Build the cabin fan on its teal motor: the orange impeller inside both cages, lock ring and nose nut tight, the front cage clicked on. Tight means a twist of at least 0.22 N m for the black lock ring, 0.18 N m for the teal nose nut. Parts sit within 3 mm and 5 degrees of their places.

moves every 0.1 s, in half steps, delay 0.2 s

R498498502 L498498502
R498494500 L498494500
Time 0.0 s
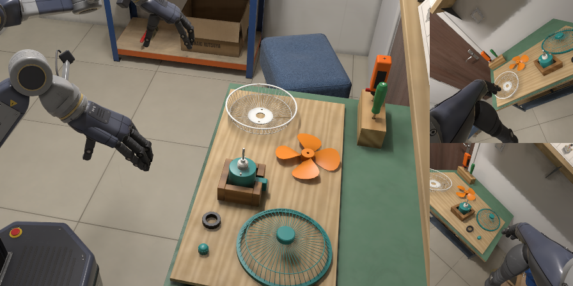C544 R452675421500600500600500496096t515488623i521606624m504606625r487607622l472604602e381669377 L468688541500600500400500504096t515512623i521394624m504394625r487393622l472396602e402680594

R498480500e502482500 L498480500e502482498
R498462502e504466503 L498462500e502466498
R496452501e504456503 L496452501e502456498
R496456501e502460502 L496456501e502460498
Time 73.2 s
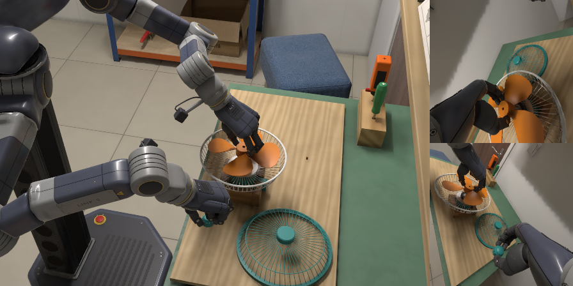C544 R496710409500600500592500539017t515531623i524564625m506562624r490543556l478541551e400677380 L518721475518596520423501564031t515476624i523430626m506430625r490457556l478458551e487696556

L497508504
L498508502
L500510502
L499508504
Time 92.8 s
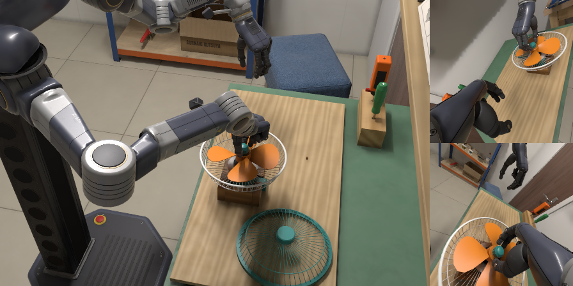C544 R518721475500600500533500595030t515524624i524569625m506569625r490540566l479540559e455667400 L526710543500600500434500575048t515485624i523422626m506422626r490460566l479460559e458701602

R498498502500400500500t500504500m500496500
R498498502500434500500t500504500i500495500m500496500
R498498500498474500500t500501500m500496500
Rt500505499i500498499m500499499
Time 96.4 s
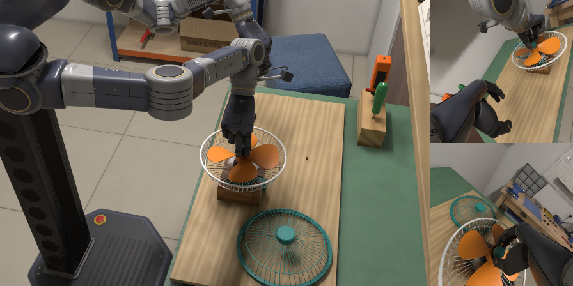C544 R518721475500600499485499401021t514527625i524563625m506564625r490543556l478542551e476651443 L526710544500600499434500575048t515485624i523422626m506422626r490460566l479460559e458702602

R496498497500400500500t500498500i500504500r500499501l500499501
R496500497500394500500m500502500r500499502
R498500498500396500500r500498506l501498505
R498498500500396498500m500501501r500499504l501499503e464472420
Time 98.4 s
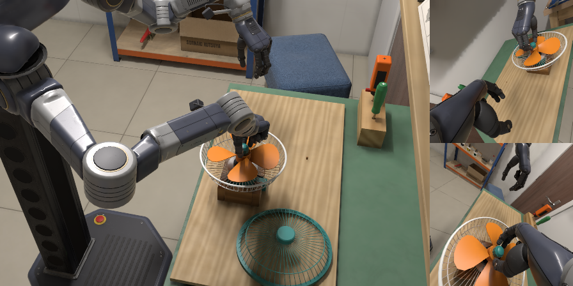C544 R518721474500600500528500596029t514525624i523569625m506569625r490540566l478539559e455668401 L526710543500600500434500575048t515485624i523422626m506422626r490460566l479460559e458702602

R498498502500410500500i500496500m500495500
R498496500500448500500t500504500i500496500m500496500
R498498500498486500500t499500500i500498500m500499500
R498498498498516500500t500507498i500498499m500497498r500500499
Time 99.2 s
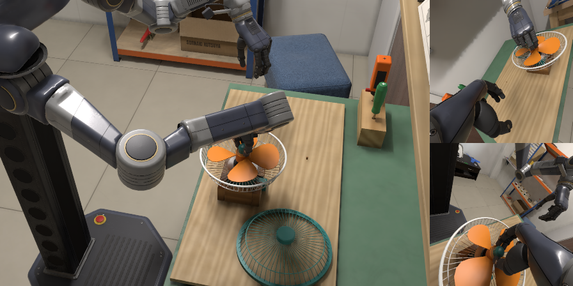C544 R518722475500600499481500598018t515530624i524564625m507563625r490540564l479539558e460670407 L526710544500600499434500575048t515485624i523422626m506422626r490460566l479460559e458702602

R498498500500588498500l500500498e460478454
R498498500502580498500r500500497l500500498
R498498500502574500500l500500498
R498498500500570500500
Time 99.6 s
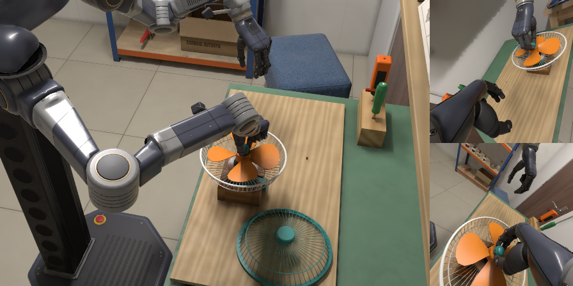C544 R518722474500600499547500588017t515531624i523563625m506562625r490540561l479540555e451666396 L526710543500600499434500575048t515485624i523422626m506422626r490460566l479460559e458701602

R498498500500570500500r500501497l500501498e507480503
R498498500500570500500
R498498500500574500500
R500498500500584500500r500501499l500501498e538508538
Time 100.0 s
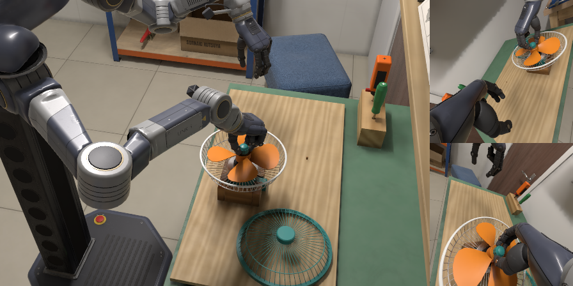C544 R518722475500600500586500552017t515531624i523563625m506562625r490541558l478541553e452661396 L526710543500600499434500575048t515485624i523422626m506422626r490460566l479460559e458701602

R500498498500594500500
R500498498500600500500e558512572
R500498500500602500500r500501499
R498498500498602500500e554516590
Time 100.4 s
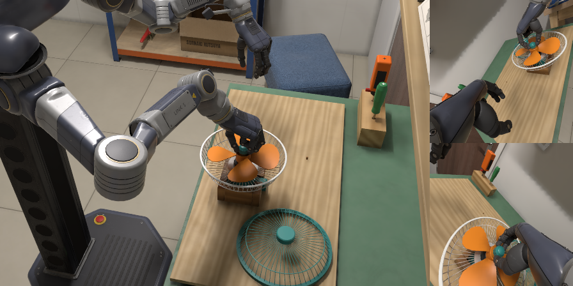C544 R518722475499600500599501489017t515531624i523563625m506562625r490542557l478542551e461664407 L526710543500600499434500575048t515485624i523422626m506422626r490460566l479460559e458701602

R498498500498602500500
R498498500500602500500e538510589
R496498499500602502500e535476584
R496498497500602502500e533450584
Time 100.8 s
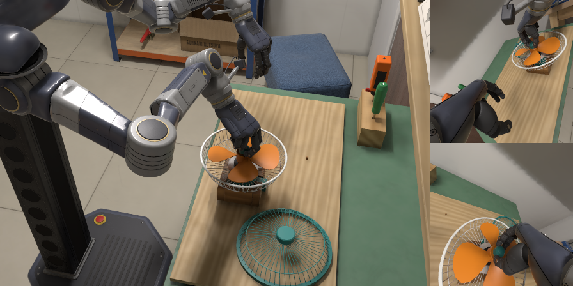C544 R518722475501600500563500422017t515531624i523563625m506562625r490543556l478542551e471667426 L526710544500600499434500575048t515485624i523422626m506422626r490460566l479460559e458702602

R496498497500596502500t501515496i499493498m500493497e523446572
R498496498500574500500t500504499i500498499m500498499e514456556
R498496498500548500500t500499500i500501500m500501500e507474538
R496496497502522500500t501498500i500503500m500502500
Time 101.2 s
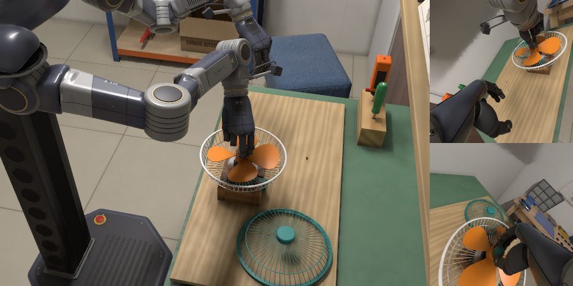C544 R518722475500600500495500400017t515530624i523563625m506562625r490543556l478542551e476657441 L526710544500600499434500575048t515485624i523422626m506422626r490460566l479460559e458702602

R496498497502506500500t501497500i500504500m500503500
Rt501497500i500504500m500504500
Ri500501500m500503500
R498498500500496500500m500503500r500500501l500500501
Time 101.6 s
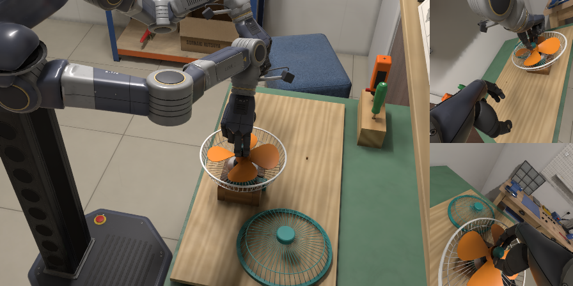C544 R518721475500600500480500402024t515527624i524567625m506566625r490543556l478542551e476656443 L526710543500600499434500575048t515485624i523422626m506422626r490460566l479460559e458701601

R498498500500484500500t500499500i500501500r500500503l500498504e502480498
R496498499500466500500r500499504l500499503e500464492
R496498497500436500500t500499500m501500500r500498507l500499504
R496498497500408500500e488464447
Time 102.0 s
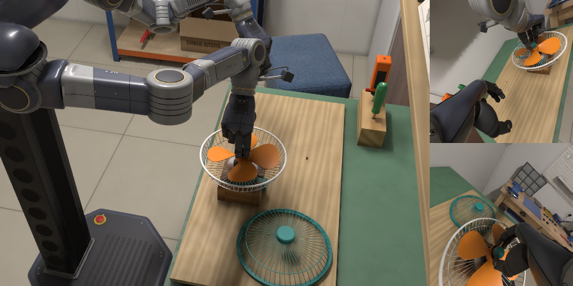C544 R518722475500600500489500401028t515525624i524568625m506569625r490542558l478541553e476652442 L526710544500600499434500575048t515485624i523422626m506422626r490460566l479460559e458702602

R496500497500398500500r500500503l501498504
R496498497500396500500r500500502
R498498500502396500500r500500502l501499503
R498500500502396500500e459478415
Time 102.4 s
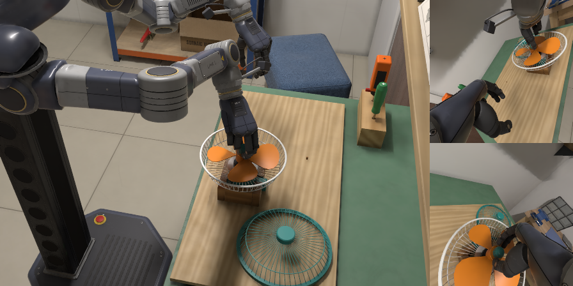C544 R518722475500600499555500416029t515525624i524569625m507569625r490541564l478539557e473645428 L526710544500600499434500575048t515485624i523422626m506422626r490460566l479460559e458702602

R498498498500394500500
R496498497500396500500e448484421
R498498500502406498500e451484436
R498498500502414500500
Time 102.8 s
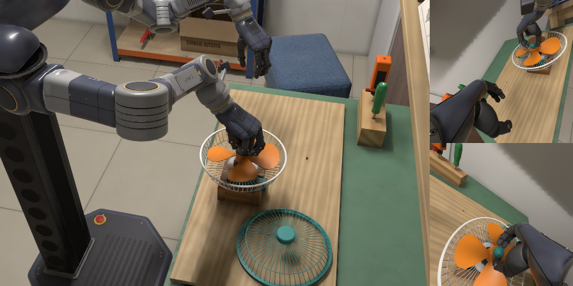C544 R518722475499600499598501482029t515525624i524569625m507569625r490541566l479539559e463640410 L526710544500600499434500575048t515485624i523422626m506422626r490460566l479460559e458702602

R498500498502424500500e469490468
R502498498502438498500
R502498498502448500500
R500498498502450500500
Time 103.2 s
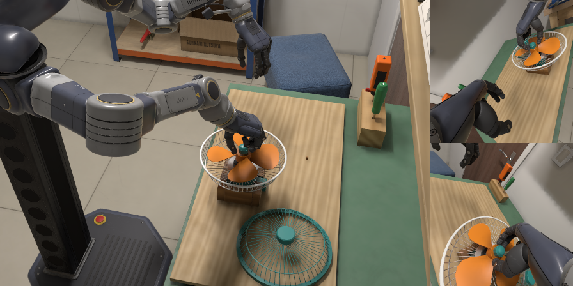C544 R517722475500600499590501544029t515525624i524569625m507569625r490541566l479539559e456638402 L526710543500600499434500575048t515485624i523422626m506422626r490460566l479460559e458701601

R500498498500446500500e485572471
R498498500500440500500e490608476
R498498500502436500500e495618493
R498498498500432498500e504608513
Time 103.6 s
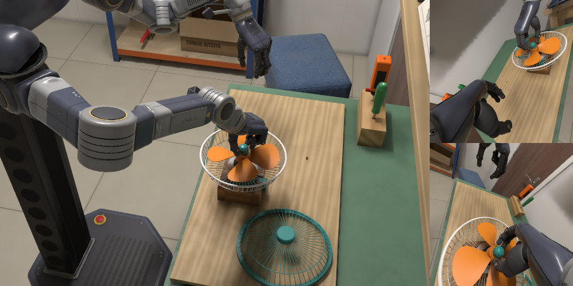C544 R518721475500600499566501576029t515525624i524569625m507569625r490541566l479539559e453652397 L526710544500600499434500575048t515485624i523422626m506422626r490460566l479460559e458702602

R496502499500418498500
R498502500500404500500t500504500i500497500m500495500
R500500502498396500500
R498498502498404500500t500504500i500497500m500495500e564490583
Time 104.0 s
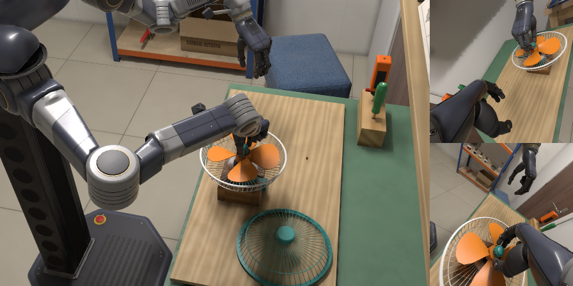C544 R518722474500600500513500599029t515525624i524569625m507569625r490541566l479539559e458669404 L526710543500600500434500575048t515485624i523422626m506422626r490460566l479460559e458702602

R498496502500440500500t500504500i500497500m500496500
Rt500499500i500497501m500499500
R496498497498512500500i500497501
R496500497498538500500t500502499i500501500m500498499
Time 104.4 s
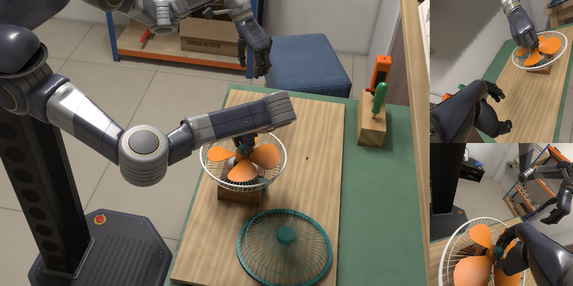C544 R518721475499600501459499591021t515528625i524565625m507563626r490541566l479539559e466667415 L526710544500600499434500575048t515485624i523422626m506422626r490460566l479460559e458702602

R496500497498568500500t501510498i500498499m500495498r500500499l500500499e460504444
R498500498498588500500t501515496i499496498m499492497r500500497l501500497
R498498498500592498500t502517496i499494498m499491497e447492437
R498498500500590498500t502519494i499492497m499489495r500500497l501501497e457464447
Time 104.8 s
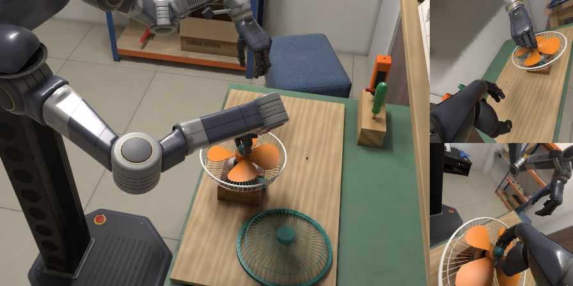C544 R518722475499600499495501600020t514529624i524564625m507563625r490541565l479539559e458668404 L526710544500600499434500575048t515485624i523422626m506422626r490460566l479460559e458702602

R498498500500580498500t503521493i499492497m500488495r500500497l501500497e474446465
R498498500502568498500t503521493i499491497l500500498
R498498500502562500500m499488495r500500497l500500498e501442496
R498498500500560500500t502519494i499493498m499489496l500500498e511432508
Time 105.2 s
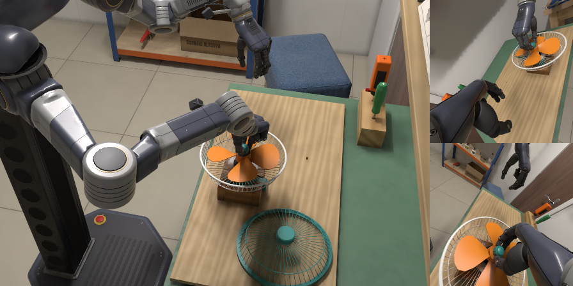C544 R518722474500600499555500583018t515530624i524563625m507563625r490540561l480539555e452659396 L526710543500600499434500575048t515485624i523422626m506422626r490460566l479460559e458702602

R498498500500560500500t501515496i499495499m499491497r500501497l500501498
R498498502500562500500e517470517
R498498500500566500500r499501498l500501499
R498498500500576500500t502516495i499494498m499490496l500501499
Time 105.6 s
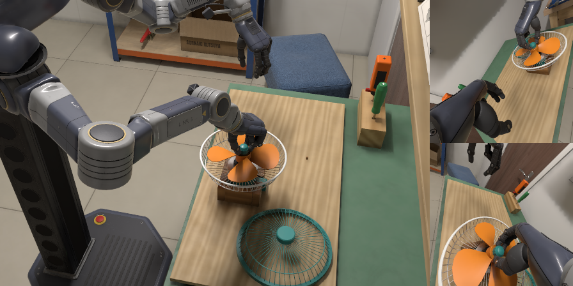C544 R518722475500600500586500550018t515530624i524563625m506563626r491541558l479540552e454648398 L526710544500600499434500575048t515485624i523422626m506422626r490460566l479460559e458702602

R498498500500588500500t502519494i498492497m499489495r499501499e542514545
R500498500500596498500t502521493i498491497m499487495l500501499e553512565
R500498500500600498500m500488494r500501499
R498498500500602500500r500501499e551520583
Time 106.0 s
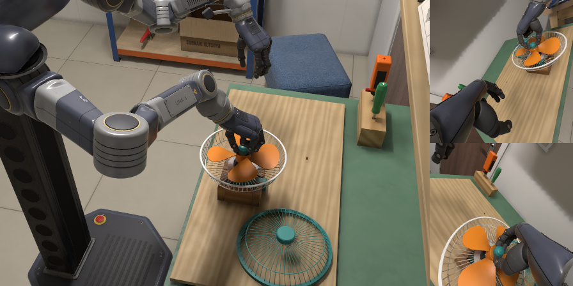C544 R518722475499600500600500492018t515530624i523563625m506562625r490542557l478541551e463650408 L526710543500600499434500575048t515485624i523422626m506422626r490460566l479460559e458702602

R500498500500602500500
R498498500500602500500e537524584
R496498497500602502500
R496500497500602502500e525494582
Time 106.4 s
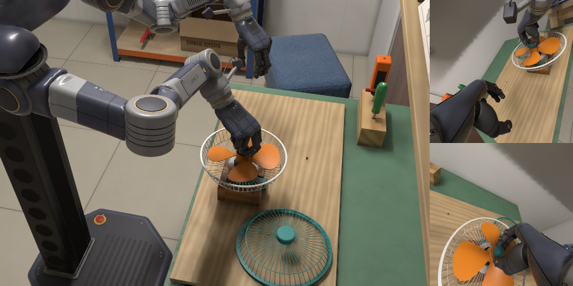C544 R518722475501600500566500425018t515530624i523563625m507562625r490543556l478542551e472655426 L526710544500600499434500575048t515485624i523422626m506422626r490460566l479460559e458701601

R496498499500600502500t502518494i499494498m499490496e521466581
R498496500500578500500t501507498i500498499m500496499e512472563 Le502498498
R498496498500550500500t500499500i500501500m500501500e506480542
R498496498500514500500t500498500i500502500m500502500
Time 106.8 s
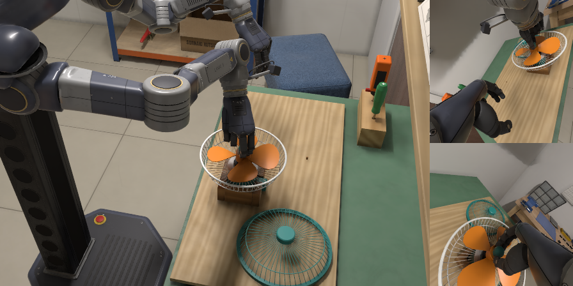C544 R518722475500600500497500400018t515530624i523563625m506563625r490543556l478542551e476652442 L526710544500600499434500575048t515485624i523422626m506422626r490460566l479460559e458701601

R498498498500480500500t500497500i500503500m500503499
R498498498502442500500t501496500i500504500m500504500e495474473
R498498498502412500500i500502500m500503500
R496498497500398500500i500502500m500503500r500499504l500499503
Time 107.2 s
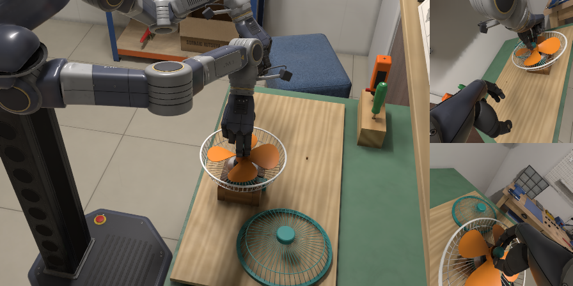C544 R518721475500600500496500400024t514527624i523565625m506565625r490543556l478542551e476648441 L526710544500600499434500575048t515485624i523422626m506422626r490460566l479460559e458702601

R494500499500394500500
R496500499500396500500i500502501r500497504l501498506
R498498500500396500500r500499505l500499504e462474420
R498500500502396500500r500499505l500500503e454474418
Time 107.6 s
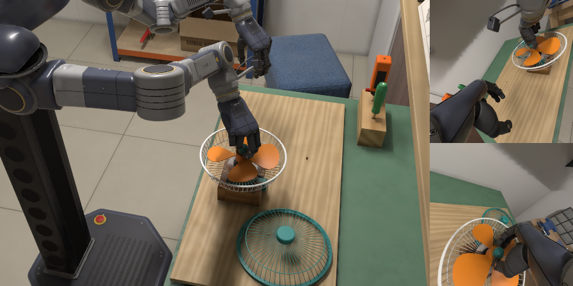C544 R518721475500600500568500426030t515524624i523568625m506569625r490542559l478540553e471642425 L526710544500600499434500575048t515485624i523422626m506422626r490460566l479460559e458702601

R496500497502396500500r500500504l500500502
R496498497502404498500e450486431
R498498498502414498500t500501500r500500502l501500501
R498498498502424500500r500500501l501500501
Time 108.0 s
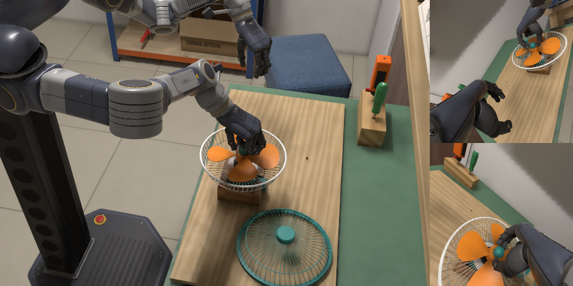C544 R518722475499600499600501497031t515524624i523569626m506569625r490540565l478540558e461637408 L526710544500600499434500575048t515485624i523422626m506422626r490460566l479460559e458702601

R500498498502438500500e481490482
R502498500502446500500
R502498498502450500500l500500501
R502498500500448498500e486570467
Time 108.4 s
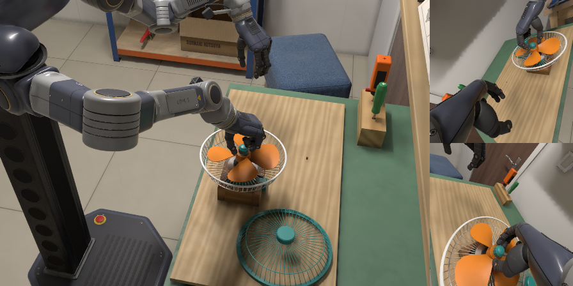C544 R517722474500600499587501549030t515525624i523569626m506569625r490540566l479539559e456635403 L526710543500600499434500575048t515485624i523422626m506422626r490460566l479460559e458702601

R500498498500444498500e484610464
R496498497500440500500e491616482
R496500499500436500500e501604504
R498500500500422500500e517590528
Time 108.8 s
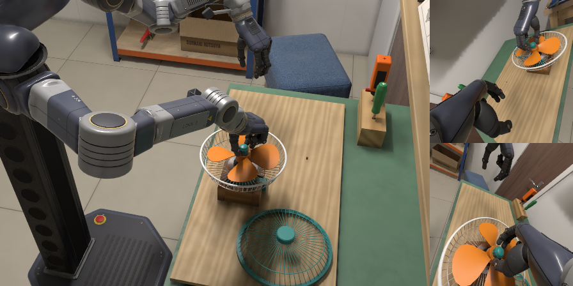C544 R518721475500600500560500580030t515525624i523569626m506569625r490540566l479539560e453654397 L526710543500600499434500575048t515485624i523422626m506422626r490460566l479460559e458701601

R498500500500408500500t500501500i500497500m500499500
R498500500500400500500t500505500i500494500m500495500
R498500502498396500500i500494500e564494583
R498498502500422500500t500504500i500495499m500495500
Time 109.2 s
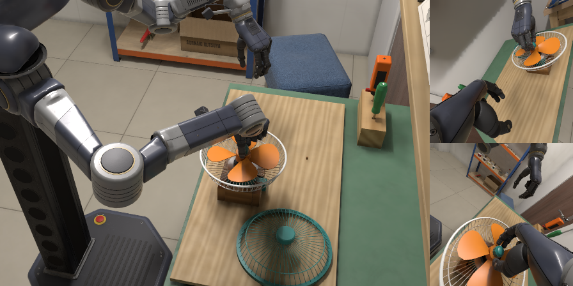C544 R518721474500600500502500600028t515525624i523568626m506569625r490540566l479539560e460668406 L526710543500600499434500575048t515485624i523422626m506422626r490460566l479460559e458702601

R498496500500464500500t500504500i500499499m500496500
R498498498498490498500t500506499i500496499m500498499
R498498498498498498500t501515495i499492498m500495497r500500497l500500498
Rt501518494i499490497m499492496l501500497
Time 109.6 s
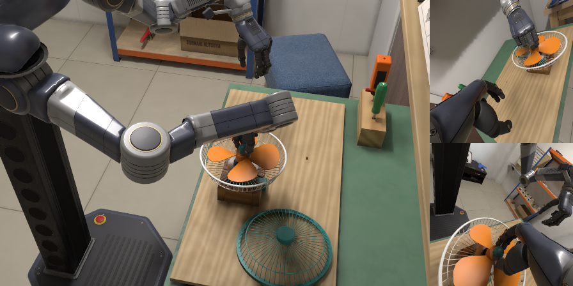C544 R518722475499600501457499591020t516529625i524564625m506564626r490540566l479539560e466667415 L526710544500600499434500575048t515485624i523422626m506422626r490460566l479460559e458702601

Rt500514495i499492497m499493497r500500497
Rt500515496i499491498m500492498r500500497l501501498
R496496499500512500500i498491498r500500497l501500498
R496496499500528500500l500500498
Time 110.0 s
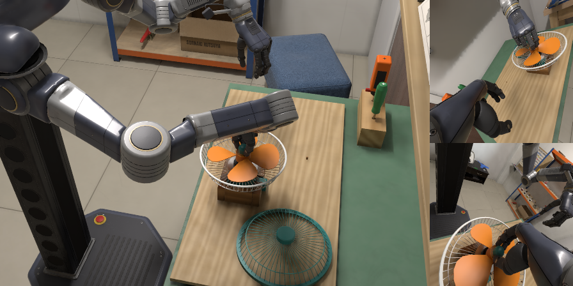C544 R518722475500600500457500590017t516531624i524562625m506563625r490540563l479540557e466666415 L526710543500600499434500575048t515485624i523422626m506422626r490460566l479460559e458702601

R498498498500556500500r500500497l500500498e468504453
R498500498498584500500t502514496i499493498m499494497l500500498
R496498497500592498500r500501497l500501498e449492435
R498498500500590498500t502515495m500493497l500501498e455468445
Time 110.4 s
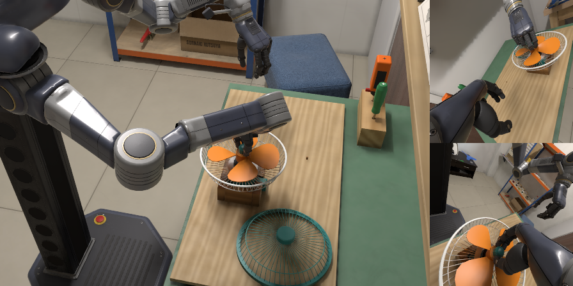C544 R518721475500600500488500599017t514530624i524562626m507563625r490540560l479540554e459667405 L526710544500600499434500575048t515485624i523422626m506422626r490460566l479460559e458702601

R498498498500584498500t502517495i498492497l500501498e471450462
R498498500500574500500t503517494i498491497m500492497r500501499
R498498500500566500500t503518494l500501499e497438493
R498498500500562500500i498490497r500501499
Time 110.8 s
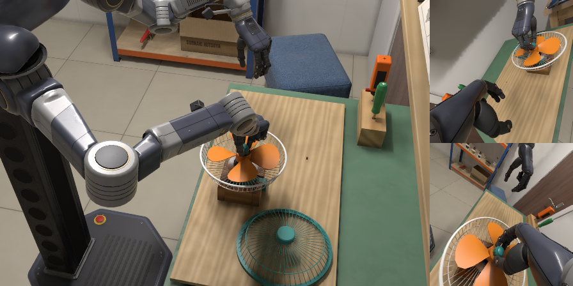C544 R518721475500600499551500586017t514531624i524562625m507563625r490541557l478541552e452658396 L526710543500600499434500575048t515485624i523422626m506422626r490460566l479460559e458702601

R496500499500562500500t502513496i498493498m500494498r499501499e509478508
R498498500500562500500r499501499
R498498498500566500500t503515495i498492497m500493497r500502499
R498498498500576498500t503514496i498492498m500494497
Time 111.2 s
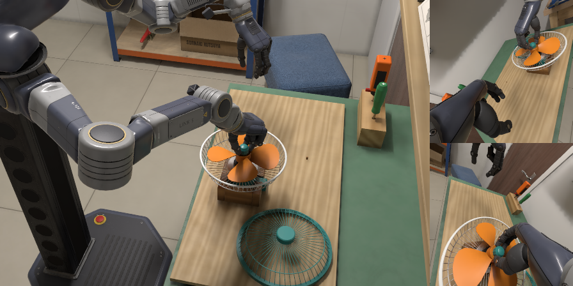C544 R518722475500600499585501553017t515530624i524562626m506563625r490542556l478542551e454651397 L526710544500600499434500575048t515485624i523422626m506422626r490460566l479460559e458701601

R498498500500586498500t502515496m500493497r500501500e542516547
R500498500500594500500t502518494i498490497m499492497
R500498498500600500500t502520493i498488496m499491496e555514574
R498498498500602500500t503521493m499491496
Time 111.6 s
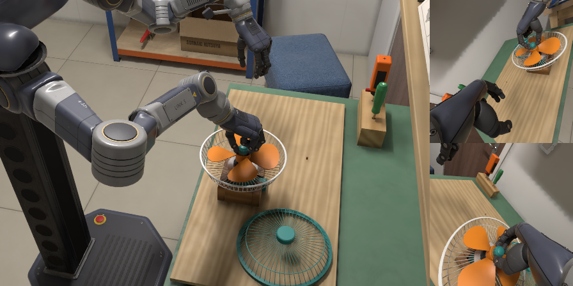C544 R518722475500600500600500496017t515530624i524562626m507563625r490543556l478542551e462654406 L526710544500600499434500575048t515485624i523422626m506422626r490460566l479460559e458702601

R498498500500602500500m500491496e548520589
R498498500498602500500
R496498499498602502500e533508586
R496498499500602502500e528474587
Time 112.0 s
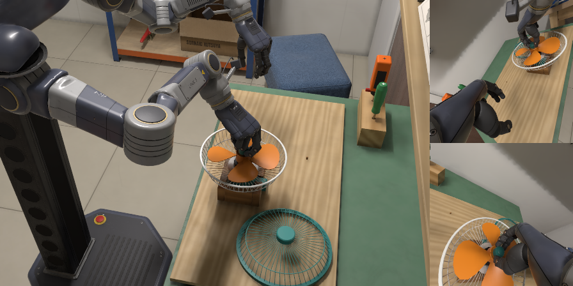C544 R518722475501600500568500427017t515530624i524562626m506562625r490543556l478542551e472659425 L526710544500600499434500575048t515485624i523422626m506422626r490460566l479460559e458702601

R496498497500600502500t503518494i498491497m500492497e523454582
R498496498500582500500t501508498i499496499m500497499e512466563 Le502500498
R498496498500556500500t500499500i500501500m500501500e506482544
R496496497500530500500t500498500i500502500m500502500
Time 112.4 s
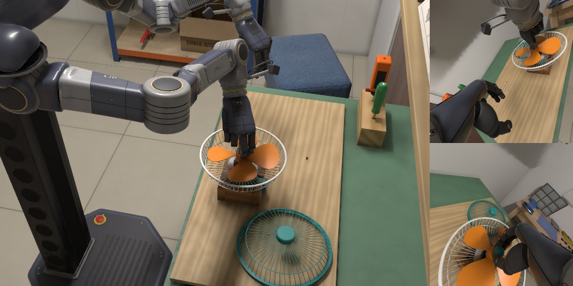C544 R518722475500600499500499400017t515530624i524562626m506563625r490543556l478542551e476653441 L526710544500600499434500575048t515485624i523422626m506422626r490460566l479460559e458702601

Rt501497500i500503500m500503500
R496498499502502500500t501497500i500504500m500504500e500496502
R498500500t501496500i500506500r500499502l500499501e499492504
Rt500498500i500504500m500503500r500498506l501498505e499496504
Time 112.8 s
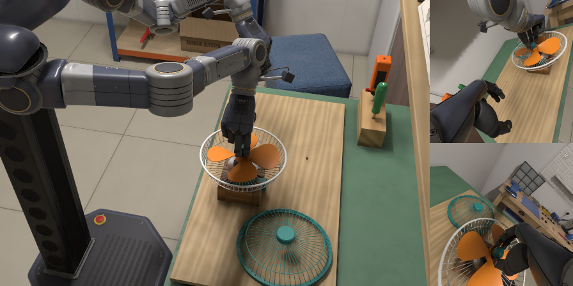C544 R518721475499600499480499402023t515527624i524565626m506565625r490543556l478542551e477651444 L526710544500600499434500575048t515485624i523422626m506422626r490460566l479460559e458701601

Rr500499504l500499503
Rr500497504l501498505
R496498497500490500500r500498504l501499504
R496500497500476498500l501499504
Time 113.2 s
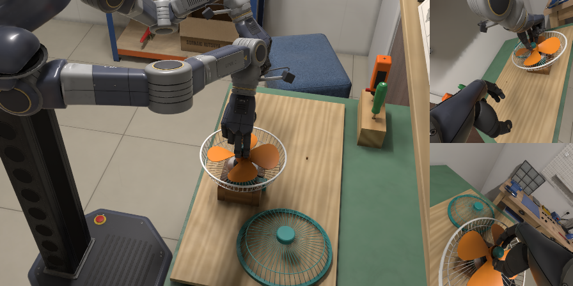C544 R518721475499600500480500402030t515524624i524569626m506569625r490542560l478540555e477650444 L526710544500600499434500575048t515485624i523422626m506422626r490460566l479460559e459702602

R496500497500448498500
R498498498500416500500r500500502
R498498500500400500500l500500501e484462442
R496498499500396500500r500501501
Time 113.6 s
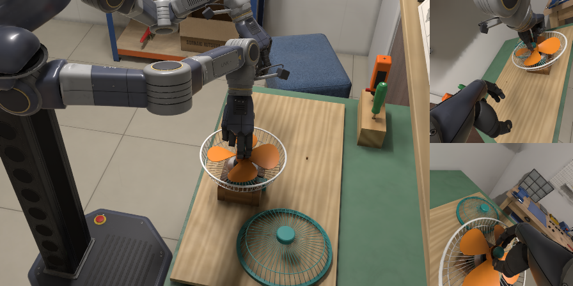C544 R518722475500600500510500400030t515524624i524569626m506569625r490540564l479539559e475647438 L526710544500600499434500575048t515485624i523422626m506422626r490460566l479460559e459702602

R496498497500396500500r500501501e471464427
R496500497500396500500
R498498500500396500500e456474418
R498498500502396500500e450478419
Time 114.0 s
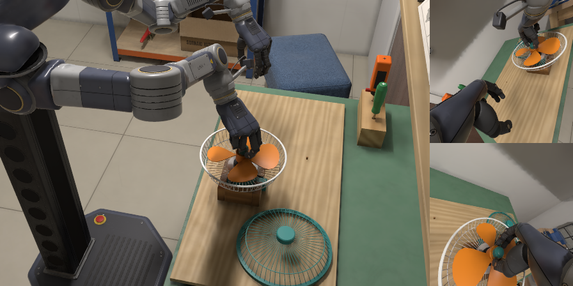C544 R518721475500600499579500438030t515524624i524569626m506569625r490540566l479539560e469639422 L526710544500600499434500575048t515485624i523422626m506422626r490460566l479460559e458702601

R498498498502402500500e450482430
R498498498502412498500e457482447
R498500498502422500500e469472472
R500498498502436500500
